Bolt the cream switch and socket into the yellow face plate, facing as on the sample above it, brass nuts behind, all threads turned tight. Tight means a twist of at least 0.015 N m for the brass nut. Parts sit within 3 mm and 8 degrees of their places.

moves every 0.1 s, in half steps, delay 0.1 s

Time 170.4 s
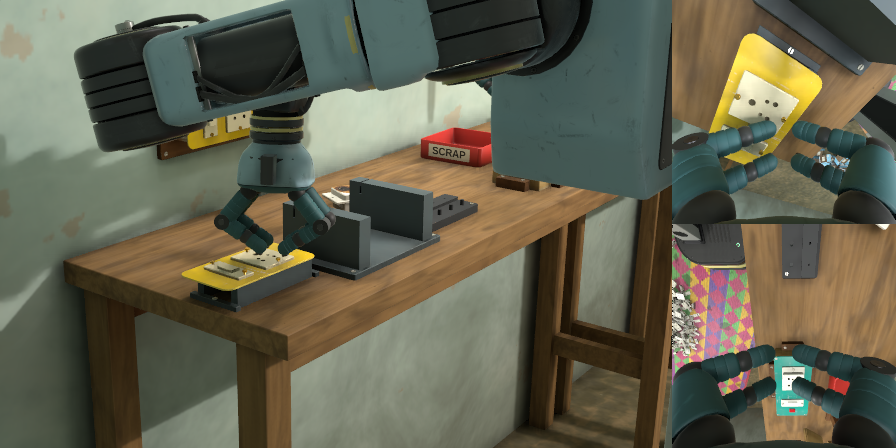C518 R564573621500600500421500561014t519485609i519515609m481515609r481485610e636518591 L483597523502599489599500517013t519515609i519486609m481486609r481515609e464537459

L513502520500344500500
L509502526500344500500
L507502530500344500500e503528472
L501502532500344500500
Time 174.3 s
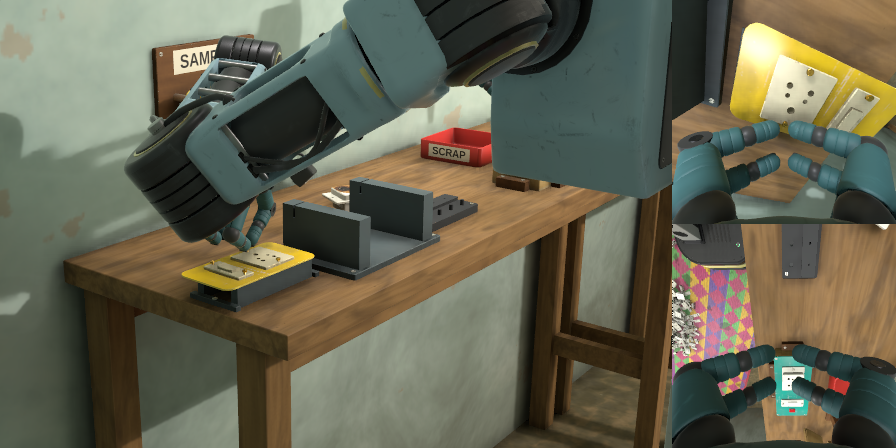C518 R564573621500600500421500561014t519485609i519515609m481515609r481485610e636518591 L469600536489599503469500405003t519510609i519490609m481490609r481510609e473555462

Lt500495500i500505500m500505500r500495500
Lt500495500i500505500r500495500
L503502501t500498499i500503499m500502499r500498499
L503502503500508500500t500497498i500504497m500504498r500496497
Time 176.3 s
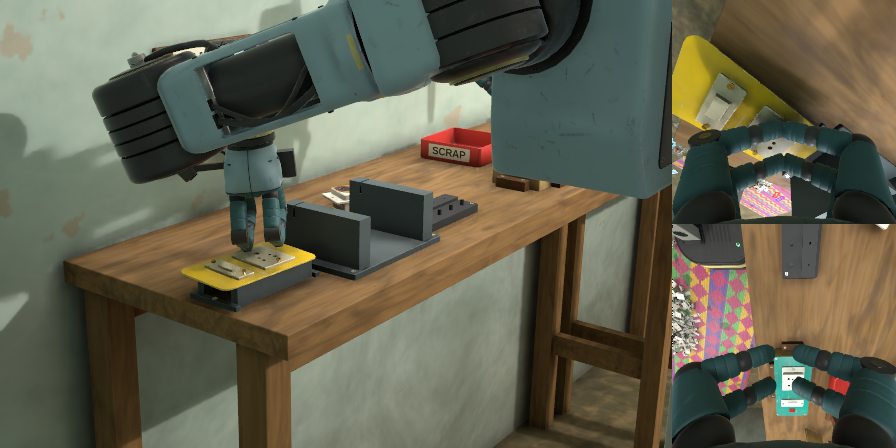C518 R564573621500600500421500561014t519485609i519515609m481515609r481485610e636518591 L478600533510599496535500594000t519505608i519493610m481495608r481505608e466542462

L488502481499660498500
L485502485499660498500
L482502488500660500500
L479502492500660500500
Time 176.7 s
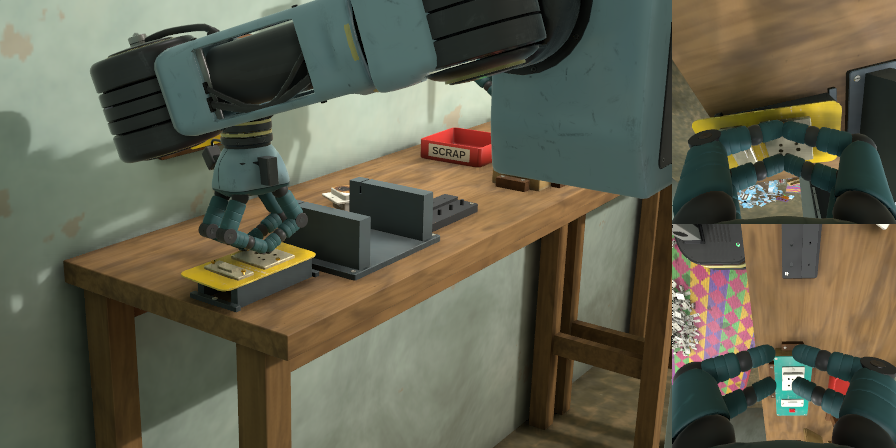C518 R564573621500600500421500561014t519485609i519515609m481515609r481485610e636518591 L475600530503599490595500532000t519505608i519493610m481495608r481505608e465538463

L478502499500660500500
L477502503498660501500
L478502510498662501500
L481502512498654501500
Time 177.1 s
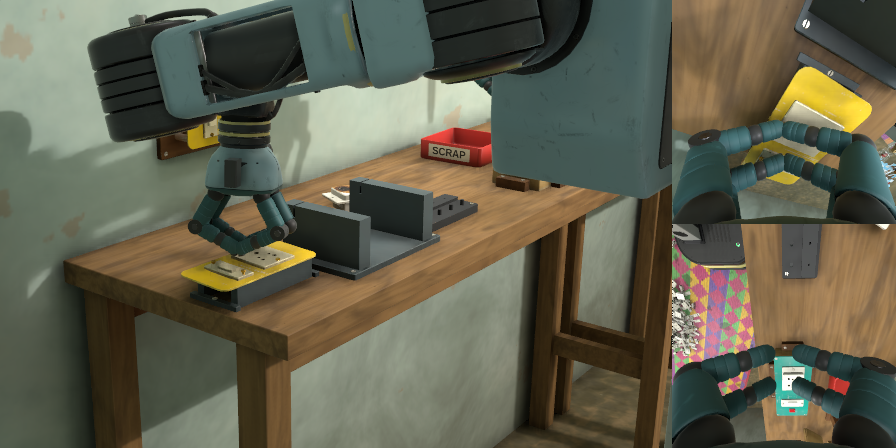C518 R564573621500600500421500561014t519485609i519515609m481515609r481485610e636518591 L472600530495599490590500456000t519505608i519493610m481495608r481505608e464535464

L488502512498612501500
hold
L498502505500526500500
hold
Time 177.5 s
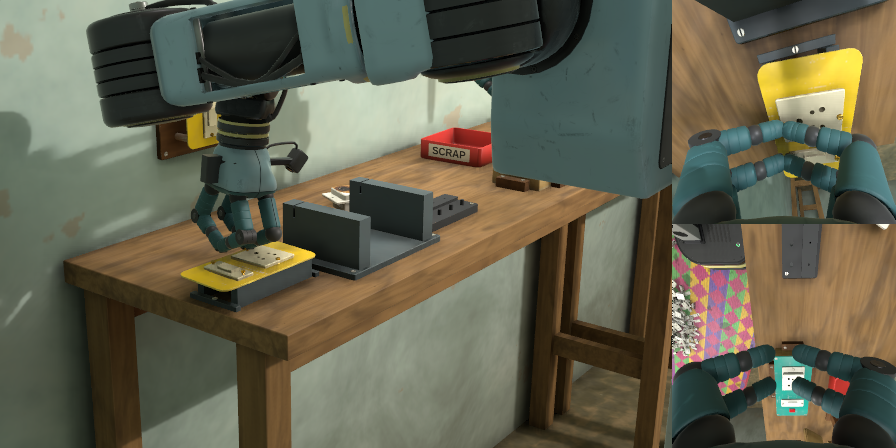C518 R564573621500600500421500561014t519485609i519515609m481515609r481485610e636518591 L470600532491599493559500420000t519505608i519493610m481495608r481505608e464533464

L501502502
Lt500490492i500518481
Lt500492494i500515486m500512489r500488489
L503500501t500497498i500506496m500504497r500495497
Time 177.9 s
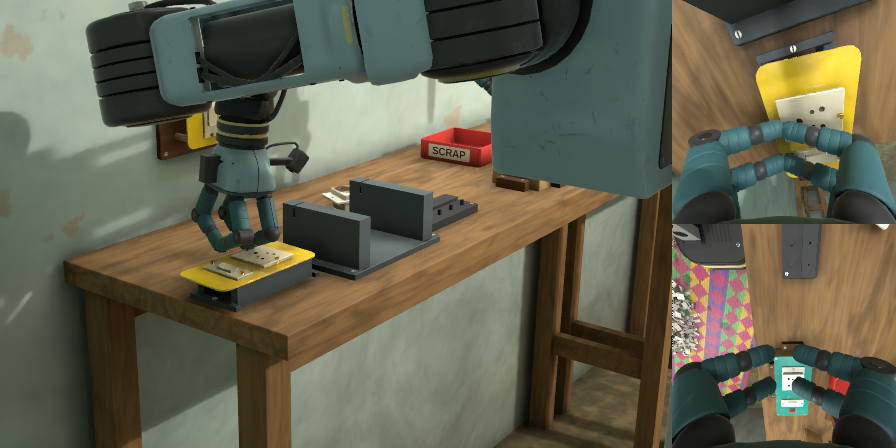C518 R564573621500600500421500561014t519485609i519515609m481515609r481485610e636518591 L469600532491599494558500419000t519505608i519493610m481495608r481505609e464533464

L503498501500498500500t500501500i500499500m500499500r500501500
L504494500500484500500t500503500i500496500m500497500r500504500
L507490497500464500500t500509500i500492500m500492500r500509500
L513490494500426500500i500493499
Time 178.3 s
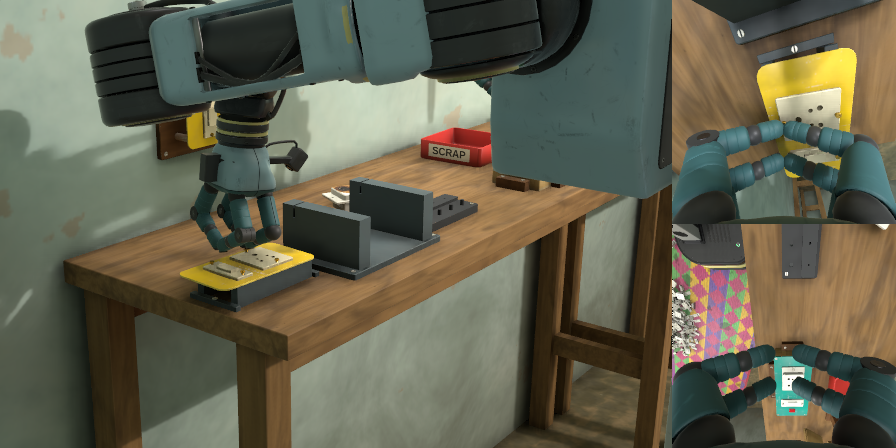C518 R564573621500600500421500561014t519485609i519515609m481515609r481485610e636518591 L470599531492599493568500426005t519510608i519489610m481490609r481510609e464533464

L518494490500390500500m500494500
L521498493500366500500
L524502494498354501500
L526502500498350501500m500499500e499528472
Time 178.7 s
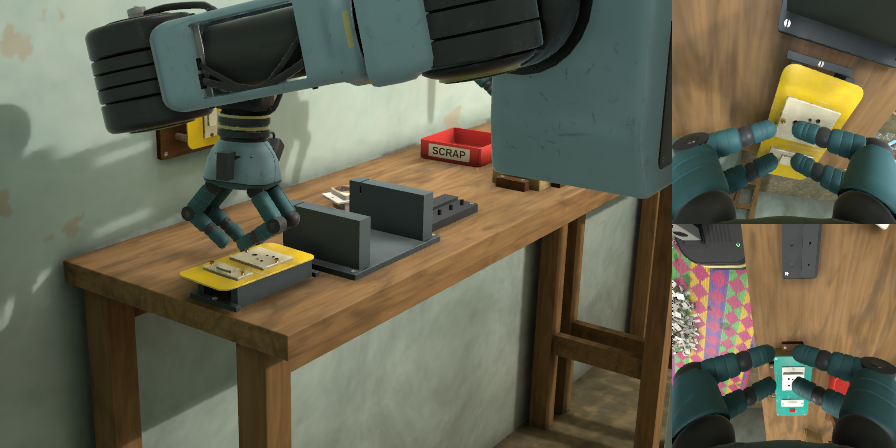C518 R564573621500600500421500561014t519485609i519515609m481515609r481485610e636518591 L473599530499599489599500490013t519514609i519486609m481486609r481515609e464535464

L526502504500348500500
L524502509500348500500
L521502513500348500500
L519502518500348500500
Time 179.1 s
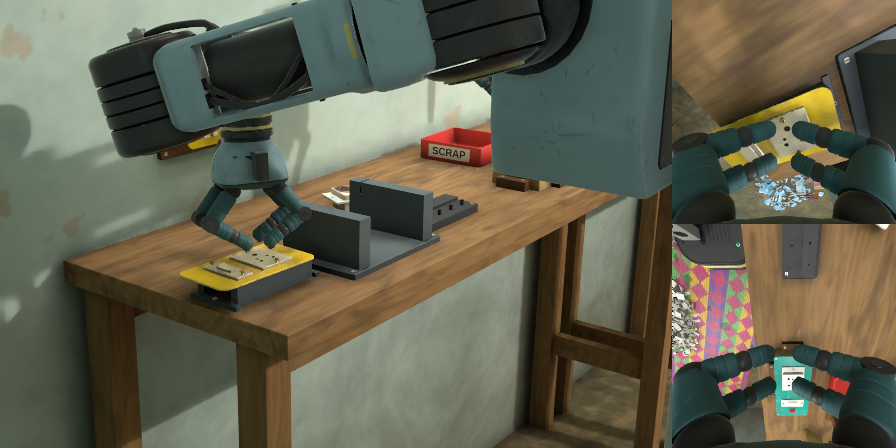C518 R564573621500600500421500561014t519485609i519515609m481515609r481485610e636518591 L476599531506599491581500559013t519514609i519485609m481486609r481515609e465539463

L516502521500346500500
L512502523500346500500
L508502523500346500500
L501502523500348500500
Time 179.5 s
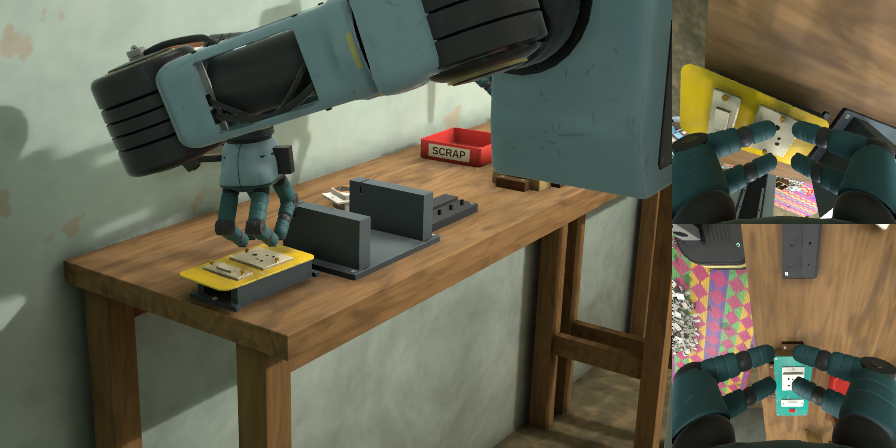C518 R564573621500600500421500561014t519485609i519515609m481515609r481485610e636518591 L478599534511599499508500600013t519514609i519485609m481486609r481515609e466542462

L498500525500348500500
L493500523500348500500
L487502521500348500500
L483502516500348500500
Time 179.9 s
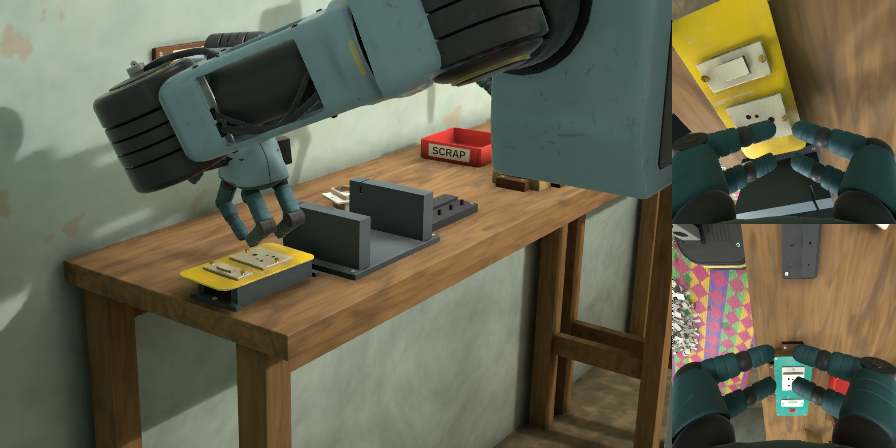C518 R564573621500600500421500561014t519485609i519515609m481515609r481485610e636518591 L477599538508599507431500572013t519514609i519485609m481486609r481515609e467545461

L481502512500346500500
L480502509500346500500
L480502504501346502500
L480502498501348502500
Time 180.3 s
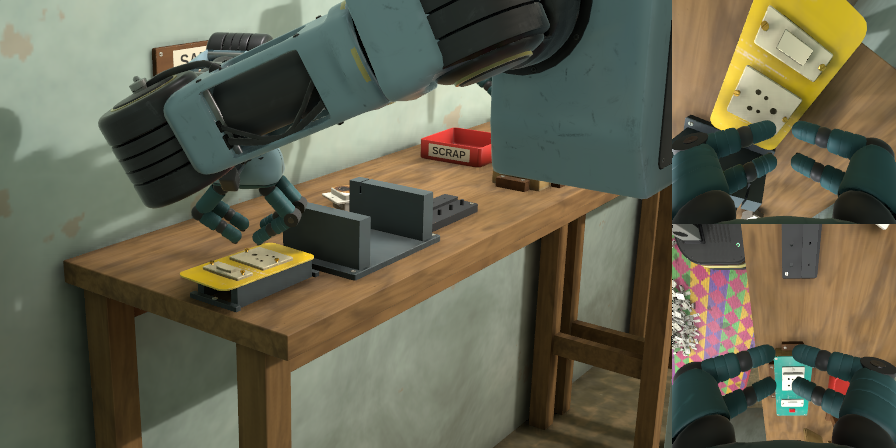C518 R564573621500600500421500561014t519485609i519515609m481515609r481485610e636518591 L473599539500599511400500495013t519514609i519485609m481486609r481515609e468548461

L482502493501348502500
L482500488501348502500
L485502485501352502500
L490508487501382502500
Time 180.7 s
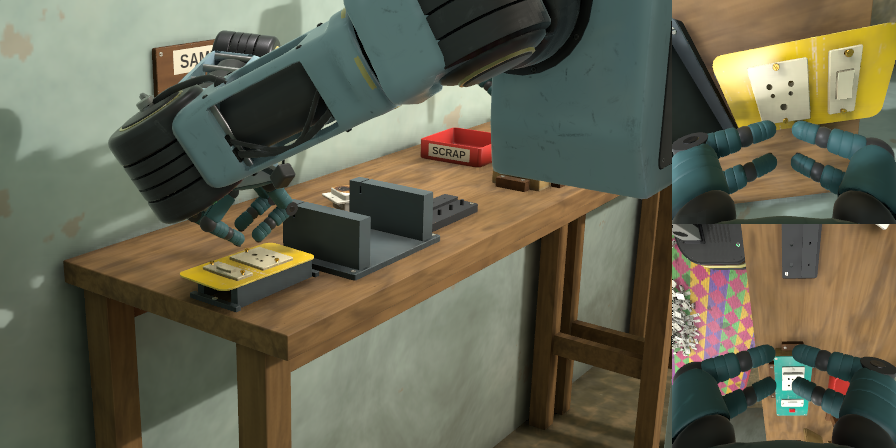C518 R564573621500600500421500561014t519485609i519515609m481515609r481485610e636518591 L469599537490599506444500417013t519514609i519485609m481486609r481515609e470551461

L496514491500418500500
L500512496500456500500
L502508499500480500500
hold
